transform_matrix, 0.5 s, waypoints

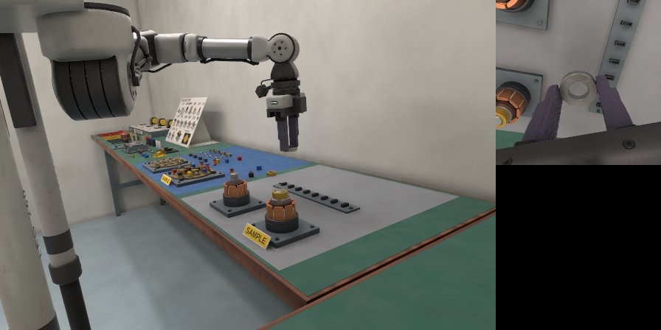R 651 102 158, 1 0 -100, 87 49 1, 38. Base. Camera 224 -599 305, 40 89 -23, 90 -42 -8
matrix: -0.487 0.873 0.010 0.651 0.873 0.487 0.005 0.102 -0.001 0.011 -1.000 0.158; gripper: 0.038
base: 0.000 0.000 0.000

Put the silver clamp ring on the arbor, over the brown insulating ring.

matrix: -0.480 0.877 -0.001 0.539 0.877 0.480 -0.001 0.169 -0.001 -0.001 -1.000 0.133; gripper: 0.028
